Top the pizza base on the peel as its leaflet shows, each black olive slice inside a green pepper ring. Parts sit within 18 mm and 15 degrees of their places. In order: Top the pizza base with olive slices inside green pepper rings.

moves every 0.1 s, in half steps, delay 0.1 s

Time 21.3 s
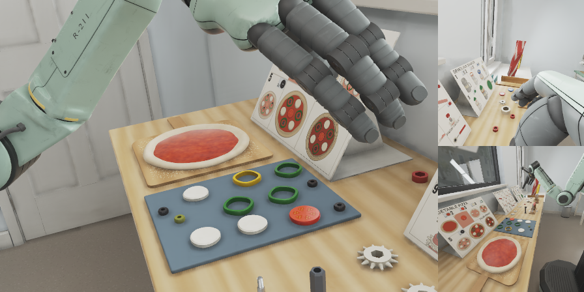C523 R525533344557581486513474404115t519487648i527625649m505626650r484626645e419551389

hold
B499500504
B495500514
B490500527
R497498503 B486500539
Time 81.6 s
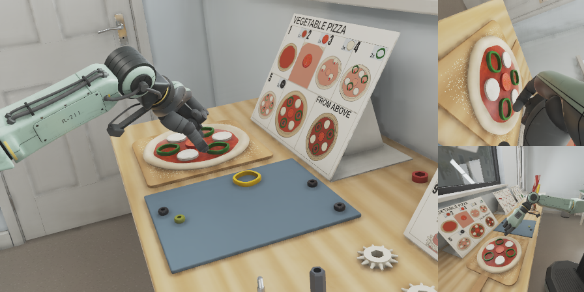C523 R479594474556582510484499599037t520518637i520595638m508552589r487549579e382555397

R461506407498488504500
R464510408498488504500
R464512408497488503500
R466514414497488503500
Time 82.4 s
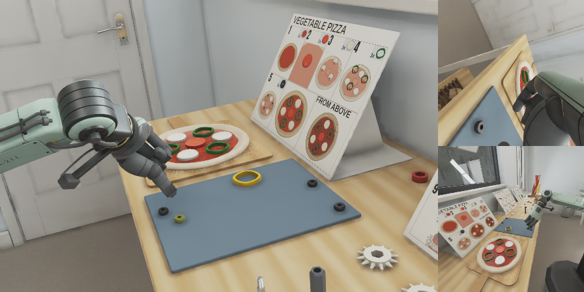C523 R463598438552584518467499595037t520518637i520595638m508553589r487549579e363556389

hold
hold
hold
R500504497t501503494i501496494
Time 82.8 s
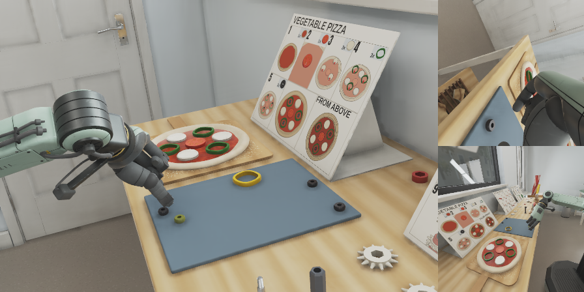C523 R462600436551584518467500595037t520518637i520595638m508553589r487549579e362556389

R500508497t502505492i502495492
R500510497i502495494
R500510497t501504497i501496498
R499510496i500496500
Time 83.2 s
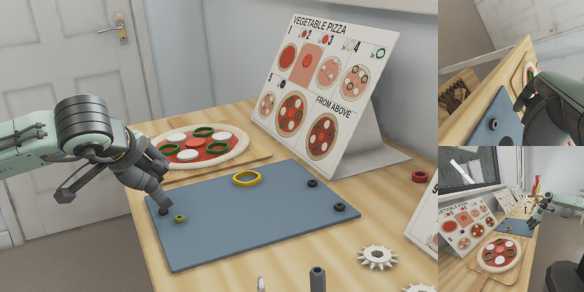C523 R462602435551584518468500595029t522523629i522589631m508553589r487549579e362556389

R497510497i500495500
R499510498t500502500i500495500
R499510498t500503500i501495500
R500514497t501505500i501495500
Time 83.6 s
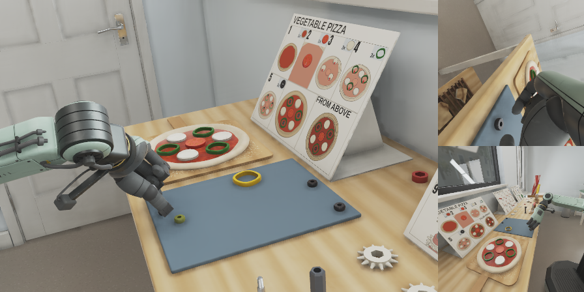C523 R462604434551584518467500595023t522526629i523583631m508553589r487549579e361556389

R500516497i501495500
R499514498t500504500i500495500
R500510500i500495500
Rt500503500i501495500
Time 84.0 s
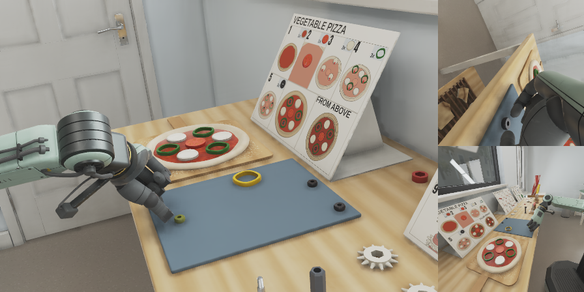C523 R462607434551584518468500595014t523531629i523577631m508553589r487549579e361556389

Rt500504500i501495500
Rt500504500i501495500
Rt500504500i500495500
Rt500504500i500495500
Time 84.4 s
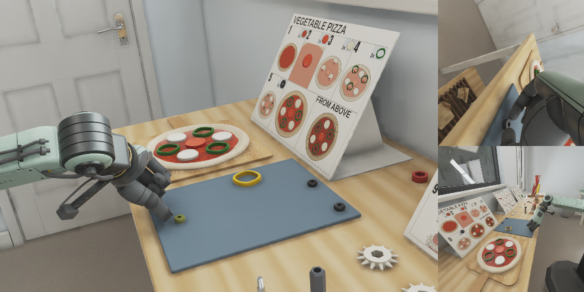C523 R462608434551584518468500595007t522536629i525570631m508553589r487549579e361556389

Rt500504500i501495500
Rt500501499i500498499
R500502500t500502497i500497497m500500497r500500497
Rm500500496r500500496
